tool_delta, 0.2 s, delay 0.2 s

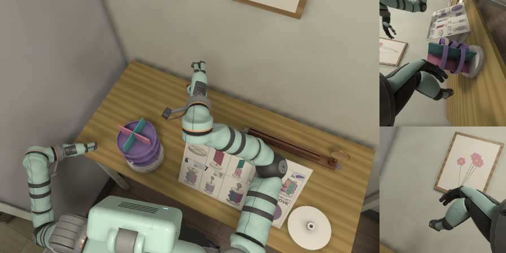R -38 706 523, -23 66 72, 38 -62 69, 50, tips 13 8 104, 21 70 105, 6 70 105. L -463 1051 458, 20 82 54, -95 29 -9, 26, tips 13 -20 105, 20 -58 106, 5 -59 105. Base. Camera 1222, -6 89 45, 100 6 0

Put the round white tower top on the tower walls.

R417529449497499480499t500500500i500500500m500500500 L500500500500500500499t500500500m501500500 B500500500
